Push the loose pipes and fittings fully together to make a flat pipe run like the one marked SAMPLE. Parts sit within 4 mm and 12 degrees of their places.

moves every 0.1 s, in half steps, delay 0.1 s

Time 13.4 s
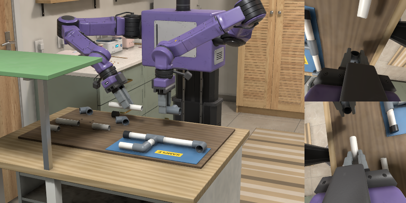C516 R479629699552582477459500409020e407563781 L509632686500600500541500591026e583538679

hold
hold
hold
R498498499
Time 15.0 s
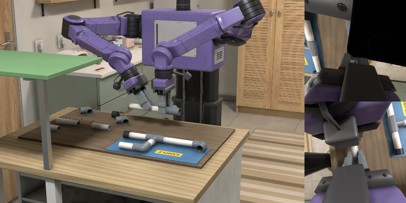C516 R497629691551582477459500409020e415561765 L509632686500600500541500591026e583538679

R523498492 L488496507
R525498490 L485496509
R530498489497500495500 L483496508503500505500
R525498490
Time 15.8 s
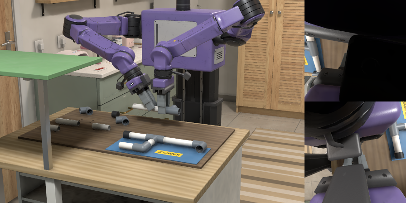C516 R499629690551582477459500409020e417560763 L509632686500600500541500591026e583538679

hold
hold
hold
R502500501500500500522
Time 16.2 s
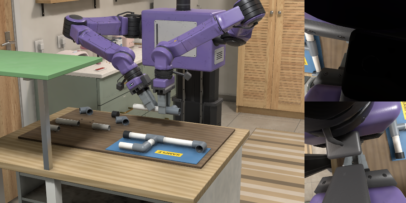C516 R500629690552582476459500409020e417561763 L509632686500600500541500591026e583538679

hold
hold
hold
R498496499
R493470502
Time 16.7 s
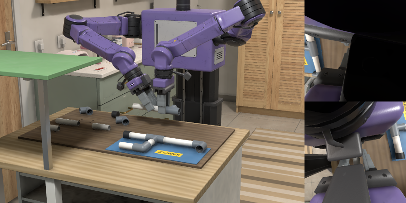C516 R500629690552582476459500409042e417560762 L509631686499600501541500591026e583538679

R489444503500506500526e492476516
R478436505501534502500e488442530
R465448505505566505500e496418532 L504498499
R457474505506592508500e510400523 L525498490
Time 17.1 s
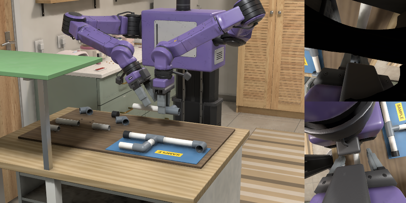C516 R497621690548583471449500414068e415552767 L509632686500600501541500591026e583538679

R455498505508604508500e528404505 L547500479
R457514507511608507500e543418487 L563500473
R457520507511610505500e550432474 L561500473501500498500
R454522509512612503500e557444465 L542500482
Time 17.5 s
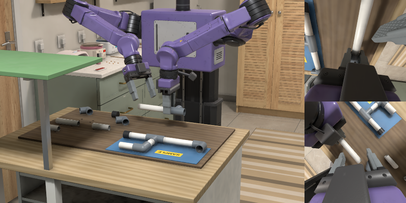C516 R489620692520586454409500459068e421537766 L516631683499600501541500591026e593539679

R453522512510612501500e562452461
R452520516511612499500e569456458
R454520519511612497500e570462461
R458520520511612497500e568470462
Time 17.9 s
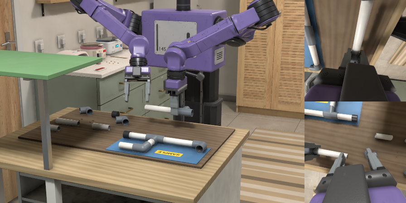C516 R481624694489590457403500525068e432529759 L520631681500600501541499591026e595539679

R461520521510612494500e563478467
R463520521508610494500e555486471
R465520522506606491500e545492477
R470518519506592493500e532498482
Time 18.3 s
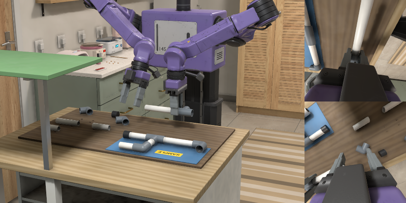C516 R474627697469592477441500581068e442526754 L520631681500600501541499591026e595539679

R477512515504572493500
R487506509501544496500
hold
hold
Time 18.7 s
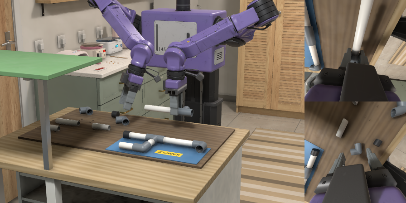C516 R470630700466594493478500598068e445526753 L520631681500600501541499591026e595539679

R502500501
hold
R500504500
R496522499
R492542500500498500500
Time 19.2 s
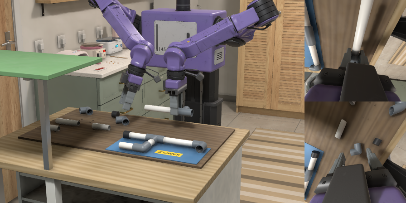C516 R470630700466594493479500598068e445526752 L520631681500600501541499591026e595539679

R490558499e495534478
R490562499e494538478
R494558498501498498500
R496548499
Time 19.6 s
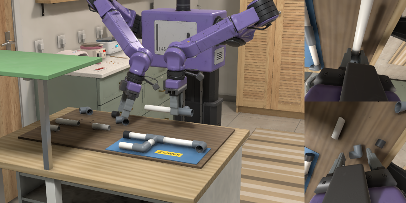C516 R469640699466594493478500598068e445532748 L520631681500600501541499591026e595539679

R499530502
R501512502500500500460
R500502500500500500460
R500500500500500500460
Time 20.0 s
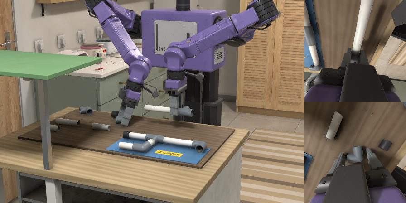C516 R469645699467594493477499597047e445534747 L520631681500600501541499591026e595539679

R500500500500500500490
R500500500500500500490
R500500500500500500490
R500494500
R500470500
R500444500500492500500e487468526
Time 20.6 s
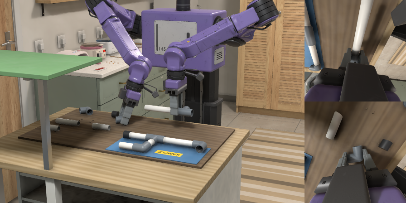C516 R469644699467594493477499597046e445534747 L520631681500600501541499591026e595539679

R498434501500464500500e466466541
R495442505500430500500e445476552
R495464505500404500500e429494556
R495480505500394500500e421510558
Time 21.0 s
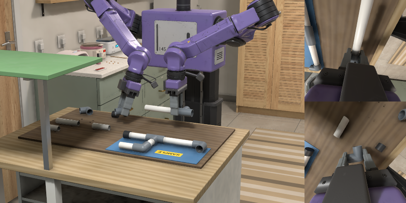C516 R468634700470594484453500588046e437529756 L520631681500600501541499591026e595539679

R496492507500392500500e416524559
R498496508500392500500e417532563
R497496510500392500500e422538566
R499496510500392500500e428542568
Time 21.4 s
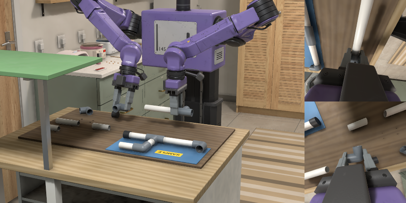C516 R468632701486594469409500541046e423534766 L520631681500600501541499591026e595539679

R499496512498392499500e437542568
R500496515498392499500e443544566
R500496516500390500500e454546556
R498496516500390500500e463548546 L498500501
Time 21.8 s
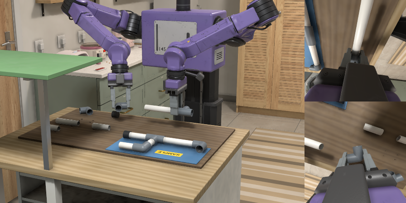C516 R468631703508594467403500476046e413541778 L520631681500600501541499591026e595539679

R498496516500392500500e470550535 L477500510
R497496518500396500500e477548525 L453500521
R497496518500408500500 L439500527
R496498514501428498500 L439498527499500502500
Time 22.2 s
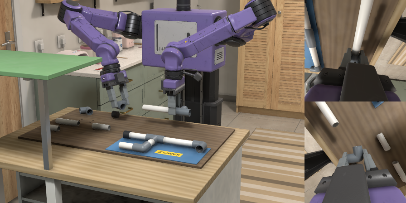C516 R467631706526594479437500423046e408550783 L515631683501600501541499591026e588538679

R498498508501456498500 L460498518
R501500504500480500500
R502498501
L502500501
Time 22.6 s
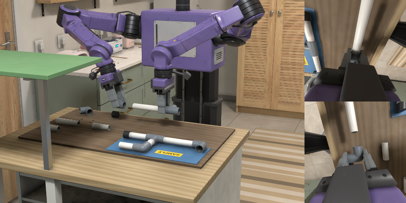C516 R467630707532594486459501409046e408551783 L508631686500600500541500591026e583537679

hold
hold
R512500495
R525498490499498502500
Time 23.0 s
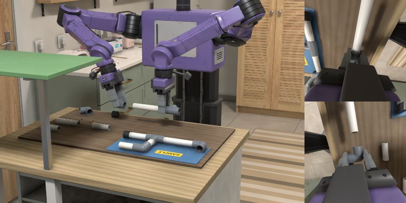C516 R467630707531594486459500409046e408551782 L509631686500600500541500591026e583537679

R535496484
R536494483
R531496485
R528498489
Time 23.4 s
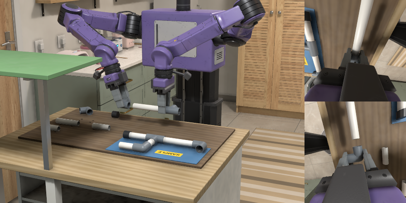C516 R472630705531594486460500409046e411549776 L509631686500600500541500591026e583537679

R523500492
R521500491 L498500501
R521500491 L496500501
R519502491501500498500 L495498503
